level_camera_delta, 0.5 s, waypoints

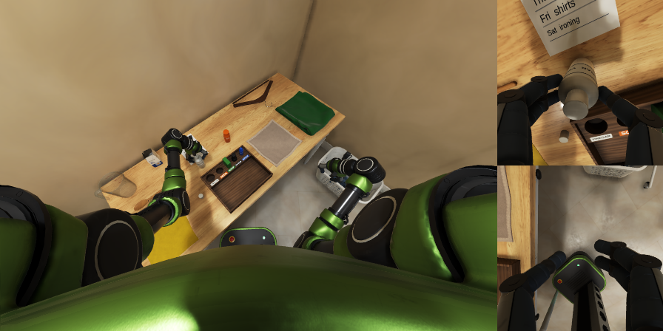R 385 739 313, 12 98 17, 82 0 -58, 36, tips 0 -27 145, 12 26 146, -12 26 146. L -303 876 472, -5 100 -2, 96 5 26, 41, tips 0 29 145, 12 -30 146, -12 -30 146. Base. Camera 970, 0 90 44, 100 0 0

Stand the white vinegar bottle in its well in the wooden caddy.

R500500500500500500501t500499500i500500500m500501500 L508456492500500500485t500485496i500513497m500513497 B500500500
